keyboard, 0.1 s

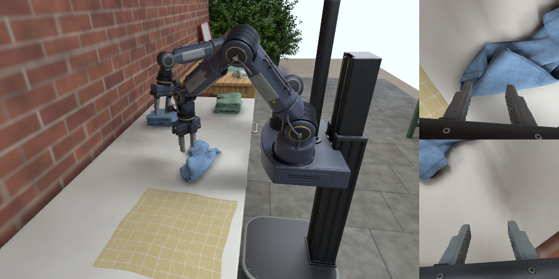R -226 438 1140, -16 98 -14, -64 -21 -74, 50. L -104 529 972, -2 100 3, 70 -1 71, 45. Base. Camera 1457, -1 46 89, 100 3 0

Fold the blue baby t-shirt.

L> f1 w4 q7 l1
